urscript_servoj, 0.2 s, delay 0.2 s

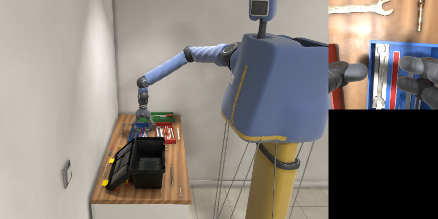R joints 52 77 -77 101 -62 -4 120, 585 -569 90, 3 18 -98, 99 -17 0, 40, tips 0 -32 159, 15 30 160, -15 30 161. Torso joints 902. Base. Camera 717 1294 1061, -14 -91 -39, -99 15 1
servoj([0.9059, 1.3377, -1.3442, 1.7669, -1.0827, -0.0708, 2.0895])
rq_move(189)
set_thumb([0.000, -0.032, 0.159])
set_index([0.015, 0.030, 0.160])
set_middle([-0.015, 0.030, 0.161])
set_torso([0.902])
set_base([0.000, 0.000, 0.0000])

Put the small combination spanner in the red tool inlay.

servoj([0.9295, 1.3530, -1.3230, 1.7989, -1.1320, -0.0686, 2.1055])
rq_move(223)
set_thumb([0.000, -0.019, 0.159])
set_index([0.015, 0.018, 0.160])
set_middle([-0.015, 0.017, 0.161])
set_base([0.000, 0.000, 0.0006])
